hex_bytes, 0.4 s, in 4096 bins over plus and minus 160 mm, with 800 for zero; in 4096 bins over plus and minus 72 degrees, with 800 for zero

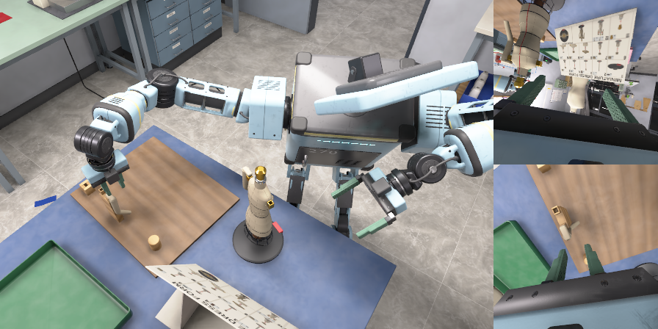R -394 870 649, -4 100 6, 77 0 64, 34. L 246 759 486, -83 47 -30, 35 1 -94, 110. Base. Camera 1092, 0 76 65, 100 0 0

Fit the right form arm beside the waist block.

87975A845809801738B1B800800800800800800000800800800
